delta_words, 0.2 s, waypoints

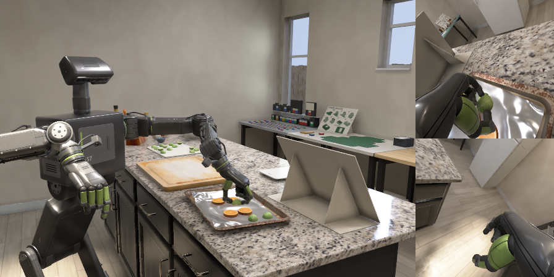R -298 365 906, -1 100 0, 83 1 -55, 30, tips 15 15 125, 15 78 125, 7 44 74, -9 41 66, -21 39 60. L 105 466 1224, 0 100 0, -95 0 32, 17, tips 17 -24 107, 18 -68 108, 6 -45 66, -10 -41 59, -22 -40 54. Base. Camera 534, 0 18 98, 100 0 0

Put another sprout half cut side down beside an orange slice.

R right 1 close 1t500500500i500500500m500500499r500500499l500500499 L down 56 near 6 close 15t500498499i501504499m500500500r500500500l500500500 B500500500
